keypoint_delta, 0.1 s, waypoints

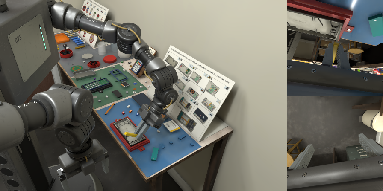R -164 618 422, 0 100 0, 81 0 59, 110. L -21 731 712, -55 76 -36, 55 0 -84, 11. Base. Camera 797, 0 60 80, 100 0 0

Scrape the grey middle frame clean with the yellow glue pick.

R500500500501500500499500501 L495492502494502511506502493 B500500500
